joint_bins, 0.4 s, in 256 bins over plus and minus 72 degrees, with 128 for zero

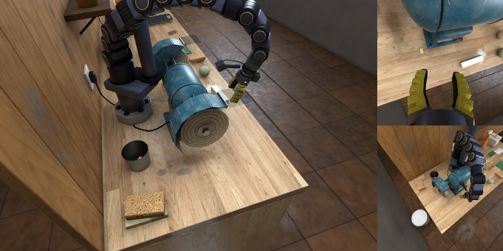R joints -68 18 -22 11 30 32 160, -81 417 177, -3 -40 -92, -87 -44 21, 48. Camera 526 600 630, -61 -38 -70, -47 88 -7

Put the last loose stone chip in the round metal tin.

129 128 120 135 124 115 127 134
